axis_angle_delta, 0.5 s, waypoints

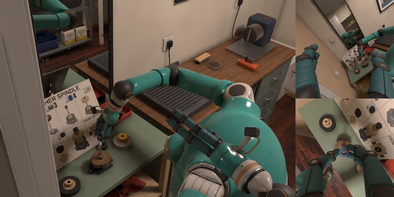R 490 3 185, 30 23 -92, 70 -71 5, 14, tips 0 -20 145, 12 11 146, -12 12 146. L 51 248 616, 86 -51 -1, -41 -68 -61, 126, tips 0 75 145, 12 -74 147, -12 -74 147. Base. Camera -81 789 1085, 34 -73 -59, -88 -46 6

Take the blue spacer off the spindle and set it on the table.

right position: -6.7 -5.0 -11.4; rotation: -0.63 0.75 -0.20 2.3; gripper: 0.0; thumb: 0.0 0.8 -0.3; index: 0.0 -0.5 -0.2; middle: 0.0 -0.5 -0.2
left position: 0.0 0.0 0.0
base: 0.0 0.0 0.0
